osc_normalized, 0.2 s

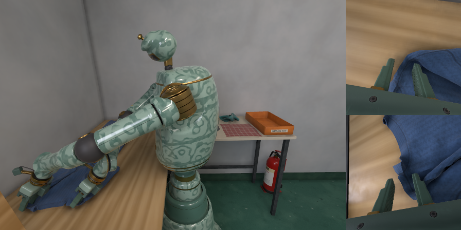R 491 188 826, 67 11 -74, -16 -94 -29, 33. L 696 163 822, 56 6 -83, -16 -97 -18, 34. Base. Camera 148 773 1357, -12 -94 -31, -99 14 -4

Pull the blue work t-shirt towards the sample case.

[0.011, 0.059, 0.022, 0.189, -0.002, 0.012, 0.26, 0.008, 0.072, 0.018, 0.046, -0.006, 0.000, 0.27, 0.000, 0.000, 0.000]
